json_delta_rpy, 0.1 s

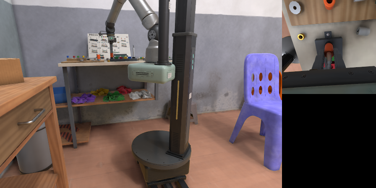R 560 -164 883, 1 0 -100, 71 -71 0, 22. Base. Camera -402 906 876, 51 -82 -26, -85 -52 -1

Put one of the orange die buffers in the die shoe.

{"arm": {"position": {"x": 0.3, "y": -0.1, "z": 0.3}, "grip": 0.00}}
